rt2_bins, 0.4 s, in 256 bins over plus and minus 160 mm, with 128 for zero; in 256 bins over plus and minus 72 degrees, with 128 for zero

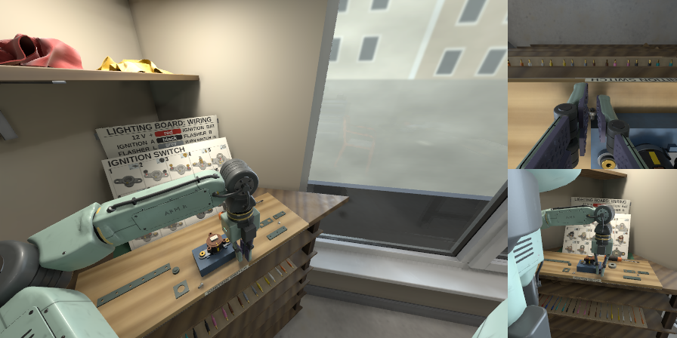R 523 -167 52, 0 0 -100, -10 100 0, 8. Base. Camera 236 -44 484, 77 -43 -47, -48 -87 0

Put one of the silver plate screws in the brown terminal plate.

0 131 128 133 128 128 129 237 128 128 128
